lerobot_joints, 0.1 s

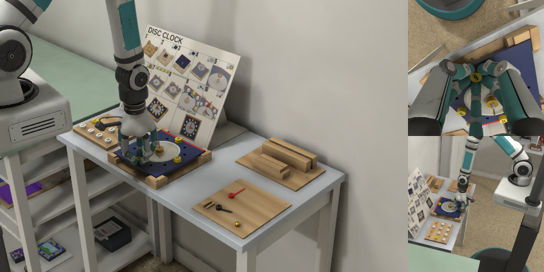R joints -10 45 130 3 5 -11, 409 65 47, 0 0 -100, 95 33 0, 19, tips 0 -18 146, 17 -5 146, 10 14 147, -10 14 146, -17 -5 146. Torso joints 787. Base. Camera -260 -1207 923, 50 71 -49, 81 -58 -1
{"j1.pos": -10.3, "j2.pos": 44.7, "j3.pos": 129.9, "j4.pos": 2.8, "j5.pos": 5.3, "j6.pos": -11.5, "grip.pos": 12, "thumb_x.pos": 0.0, "thumb_y.pos": -17.9, "thumb_z.pos": 146.1, "index_x.pos": 17.0, "index_y.pos": -5.4, "index_z.pos": 146.4, "middle_x.pos": 9.7, "middle_y.pos": 14.2, "middle_z.pos": 146.5, "ring_x.pos": -9.8, "ring_y.pos": 13.7, "ring_z.pos": 146.3, "little_x.pos": -16.9, "little_y.pos": -4.8, "little_z.pos": 146.3, "t1.pos": 786.9, "forward.pos": 0.0, "left.pos": 0.0, "turn_left.pos": 0.0}

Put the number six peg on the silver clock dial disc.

{"j1.pos": -11.4, "j2.pos": 41.7, "j3.pos": 130.9, "j4.pos": 1.6, "j5.pos": 7.4, "j6.pos": -8.2, "grip.pos": 13, "thumb_x.pos": 0.0, "thumb_y.pos": -18.5, "thumb_z.pos": 146.0, "index_x.pos": 18.0, "index_y.pos": -6.3, "index_z.pos": 146.4, "middle_x.pos": 10.4, "middle_y.pos": 13.5, "middle_z.pos": 146.3, "ring_x.pos": -10.9, "ring_y.pos": 14.7, "ring_z.pos": 146.3, "little_x.pos": -17.2, "little_y.pos": -4.7, "little_z.pos": 146.1, "t1.pos": 787.1, "forward.pos": 0.0, "left.pos": -0.1, "turn_left.pos": 0.0}
